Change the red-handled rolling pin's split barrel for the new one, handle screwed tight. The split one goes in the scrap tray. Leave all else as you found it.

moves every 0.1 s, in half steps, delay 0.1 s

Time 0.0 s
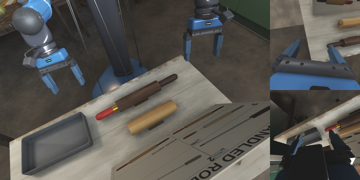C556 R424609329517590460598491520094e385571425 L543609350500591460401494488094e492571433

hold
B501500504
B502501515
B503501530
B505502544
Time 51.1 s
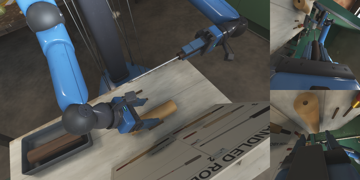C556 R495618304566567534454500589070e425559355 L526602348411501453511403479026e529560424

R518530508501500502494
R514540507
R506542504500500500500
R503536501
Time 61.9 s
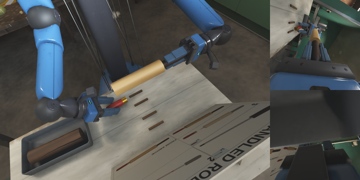C556 R461633320562569536450500587038e411568374 L511602340411501454508402483026e521563424

R498498501500500500469
hold
hold
hold
R500490500
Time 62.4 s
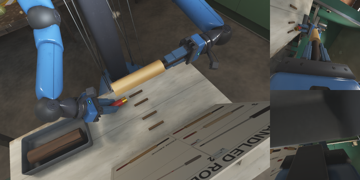C556 R461633320562569536450500587024e411568374 L511602340411501454508402483026e521563424

R497482499497500499500
R496474500491500495500
R495470498483500490500
R493470494475500486500
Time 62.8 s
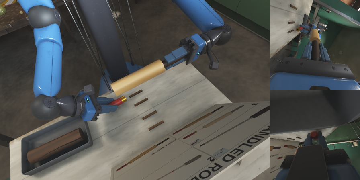C556 R461629320563570534450503587024e411568376 L511602340411501454508402483026e521563424

R491472493470502484500
R487474490469502482500
R484478487469500482500
R486478486469500482500
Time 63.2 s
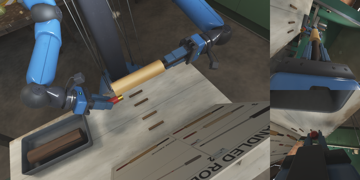C556 R458622317573566517453531583024e408570387 L511602340411501454508402483026e521563424

R485478484469500482500
R483478485469500482500
R484478487467502483500
R484478487467502483500
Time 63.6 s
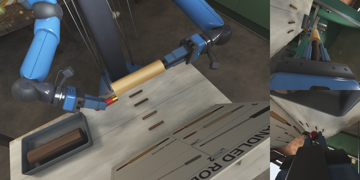C556 R455618314581558502459556572024e407571393 L511602340411501454508402483026e521563424

R483476485469500482500
R483478485469500482500
R483478485469500482500
R483478485469502482500
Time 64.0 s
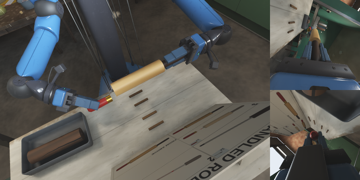C556 R451613311589545489468576556024e407571396 L511602340411501454508402483026e521563424

R486478486469502482500
R487478490467500483500
R490478491467500483500
R495480493469500482500
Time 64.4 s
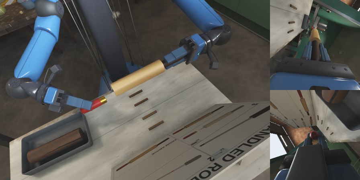C556 R448608308594529479480591536024e407571396 L511602340411501454508402483026e521563424

R501482497469500482500
R507482501469500482500
R511484506470502484500
R511486506474502484500
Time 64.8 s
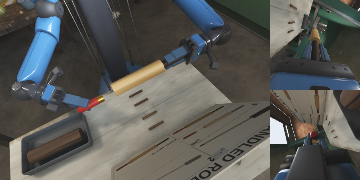C556 R448604307596510474493599513024e407571396 L511602340411501454508402483026e521563424

R509490507480500487500
R509494505487500494500
R507496506
R504498505
